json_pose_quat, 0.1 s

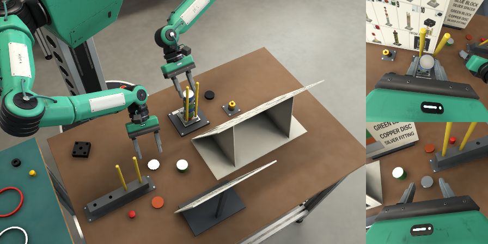R 609 -203 59, 61 -34 -71, -49 -87 0, 64. L 585 31 162, 67 -23 -71, -33 -94 0, 41. Camera 1061 -548 1080, -36 42 -83, 76 65 0
{"right": {"position": [0.609, -0.203, 0.059], "rotation": [0.097, 0.896, -0.232, 0.367], "gripper": 0.064}, "left": {"position": [0.585, 0.031, 0.162], "rotation": [0.063, 0.911, -0.156, 0.378], "gripper": 0.041}}

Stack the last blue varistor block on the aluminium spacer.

{"left": {"position": [0.590, 0.028, 0.161], "rotation": [0.064, 0.910, -0.156, 0.379], "gripper": 0.022}}
